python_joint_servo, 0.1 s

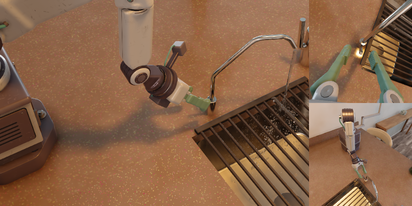R joints 32 57 127 -30 -44 166, 412 -168 81, 64 1 -76, 16 -98 12, 45. Camera -15 -826 962, 29 59 -75, 87 -49 -4
arm.servo_j([0.559, 0.996, 2.221, -0.528, -0.765, 2.891])
arm.gripper.move(0.045)

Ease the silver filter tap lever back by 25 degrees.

arm.servo_j([0.548, 1.038, 2.168, -0.521, -0.756, 2.897])
